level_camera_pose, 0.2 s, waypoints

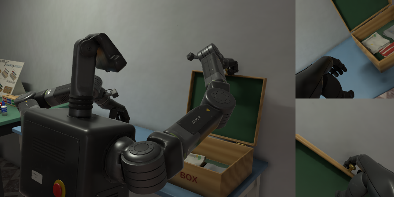R 337 256 1323, 30 88 36, 57 -47 68, 58, tips 15 10 124, 24 83 125, 6 84 125, -10 41 66, -21 39 59. L -122 439 1224, 8 99 -6, -64 0 -76, 52, tips 15 -13 124, 21 -80 126, 4 -81 126, -13 -81 122, -27 -82 109. Base. Camera 615, 0 25 97, 100 1 0
R584564581530588536557453568058t500500500i500500500m500500500r500500500l500500500 L470610556508599494436500424052t500500500i500500500m500500500r500500500l500500500 B500500500

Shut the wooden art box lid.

R584566580529589534557455569058m500499500r500500499 L469610556508599494436500424052
